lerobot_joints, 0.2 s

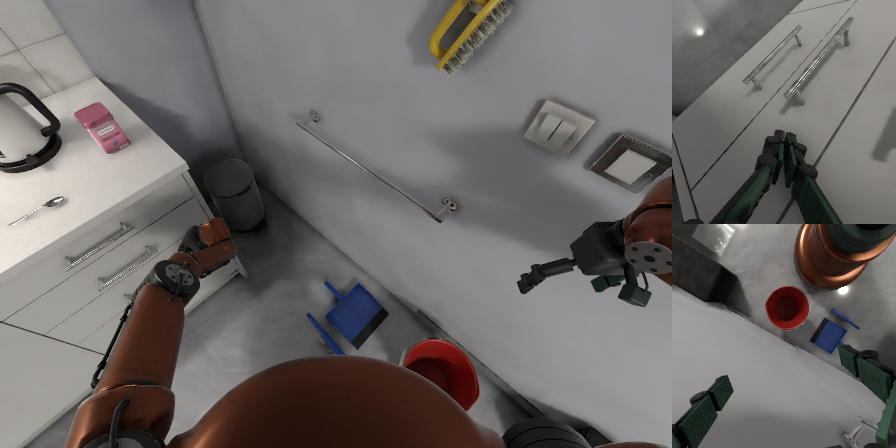R joints 127 121 -107 139 109 -92 41, 372 -450 518, 0 1 -100, -1 100 1, 138. L joints 65 31 -118 34 67 -56 39, 707 558 74, 11 70 -71, 13 70 71, 4. Torso joints 309. Camera 143 -3 1119, 54 -1 -84, -2 -100 0
{"right_j1.pos": 127.0, "right_j2.pos": 121.0, "right_j3.pos": -106.9, "right_j4.pos": 139.3, "right_j5.pos": 108.7, "right_j6.pos": -92.4, "right_j7.pos": 40.8, "right_grip.pos": 100, "left_j1.pos": 64.7, "left_j2.pos": 30.5, "left_j3.pos": -118.0, "left_j4.pos": 33.9, "left_j5.pos": 67.4, "left_j6.pos": -56.3, "left_j7.pos": 39.0, "left_grip.pos": 3, "t1.pos": 309.2}

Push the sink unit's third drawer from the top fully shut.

{"right_j1.pos": 126.9, "right_j2.pos": 121.0, "right_j3.pos": -107.1, "right_j4.pos": 139.3, "right_j5.pos": 108.5, "right_j6.pos": -92.3, "right_j7.pos": 40.6, "right_grip.pos": 100, "left_j1.pos": 67.2, "left_j2.pos": 37.9, "left_j3.pos": -115.4, "left_j4.pos": 52.0, "left_j5.pos": 58.5, "left_j6.pos": -61.9, "left_j7.pos": 49.2, "left_grip.pos": 28, "t1.pos": 310.0}
